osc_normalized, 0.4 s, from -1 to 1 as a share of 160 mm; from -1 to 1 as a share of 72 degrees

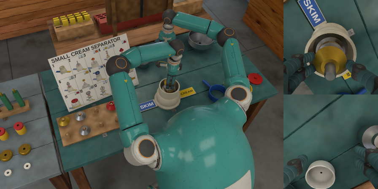R 610 -235 124, 0 0 -100, 63 77 0, 80, tips 0 -49 145, 12 48 146, -12 48 147. L 394 -124 143, 0 0 -100, 77 -64 0, 50, tips 0 34 145, 12 -35 146, -12 -33 147. Base. Camera -264 448 1174, 51 -31 -80, -50 -87 2

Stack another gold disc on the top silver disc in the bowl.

[0.000, 0.000, 0.000, 0.000, 0.000, 0.000, -0.27, 0.000, 0.000, 0.000, 0.000, 0.000, 0.000, 0.000, 0.000, 0.000, -0.002, 0.004, -0.122, 0.000, 0.000, 0.000, 0.44, 0.000, 0.000, 0.000, 0.000, 0.000, 0.000, 0.000, 0.000, 0.000, 0.000, 0.000, 0.000]
